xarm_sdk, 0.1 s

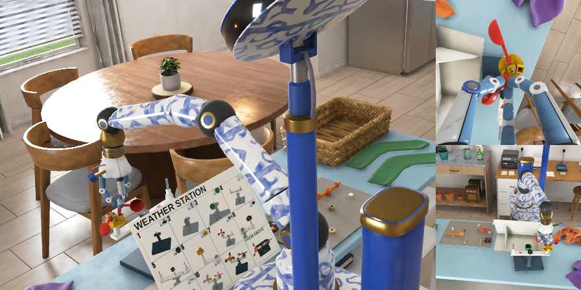R 625 138 242, 2 10 -99, 96 -28 -1, 5, tips 0 -15 146, 8 2 145, -7 4 147. Base. Camera -594 828 1048, 67 -60 -43, -70 -71 -10
arm.set_servo_cartesian([625.0, 138.1, 241.6, -179.4, -5.7, 73.7])
arm.set_gripper_position(32)
arm.move_thumb(0.0, -15.5, 146.0)
arm.move_index(8.0, 1.8, 145.2)
arm.move_middle(-7.4, 4.2, 146.8)
base.move(0.0, 0.0, 0.0)

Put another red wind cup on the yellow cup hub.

arm.set_servo_cartesian([624.8, 138.0, 234.2, -178.9, -4.6, 74.9])
arm.set_gripper_position(0)
arm.move_thumb(0.0, -6.0, 141.8)
arm.move_index(4.0, -0.3, 143.2)
arm.move_middle(-0.4, -4.7, 140.9)
